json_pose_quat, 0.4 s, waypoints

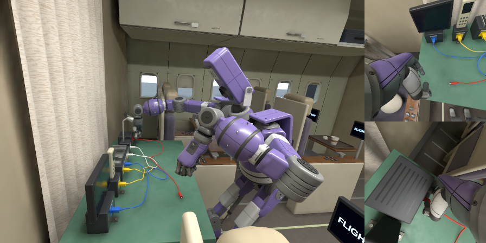R 569 -470 37, 13 56 -82, -17 -80 -57, 0, tips 13 37 105, 18 58 108, 6 45 63, -10 43 56. L 418 223 195, -26 -28 -93, -88 -32 34, 13, tips 17 -27 106, 17 -67 108, 7 -44 74, -10 -40 66. Base. Camera 650 794 569, -30 -91 -29, -95 30 6
{"right": {"position": [0.569, -0.470, 0.037], "rotation": [0.298, -0.949, 0.099, -0.035], "gripper": 0.000, "thumb": [0.013, 0.037, 0.105], "index": [0.018, 0.058, 0.108], "middle": [0.006, 0.045, 0.063], "ring": [-0.010, 0.043, 0.056]}, "left": {"position": [0.418, 0.223, 0.195], "rotation": [0.190, 0.813, -0.549, -0.029], "gripper": 0.013, "thumb": [0.017, -0.027, 0.106], "index": [0.017, -0.067, 0.108], "middle": [0.007, -0.044, 0.074], "ring": [-0.010, -0.040, 0.066]}, "base": [0.000, 0.000, 0.000]}

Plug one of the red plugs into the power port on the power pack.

{"right": {"position": [0.567, -0.469, 0.037], "rotation": [0.299, -0.949, 0.091, -0.037], "thumb": [0.019, 0.055, 0.095], "index": [0.022, 0.038, 0.095]}, "left": {"position": [0.421, 0.223, 0.194], "rotation": [0.191, 0.813, -0.549, -0.030], "thumb": [0.017, -0.028, 0.107], "index": [0.018, -0.067, 0.108]}, "base": [0.000, 0.000, 0.001]}
